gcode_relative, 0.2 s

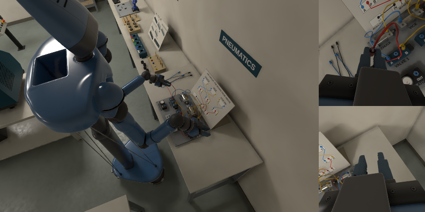R 504 -372 1217, 72 -26 -65, -34 -94 0, 26. L 492 220 1021, 76 -19 -62, -56 -68 -47, 11. Base. Camera 186 -726 2134, 11 56 -82, 94 -33 -10

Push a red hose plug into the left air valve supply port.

T2 G91 G1 X3.2 Y-20.8 Z-23.6 A-11.2 B2.4 C5.0 S0.4
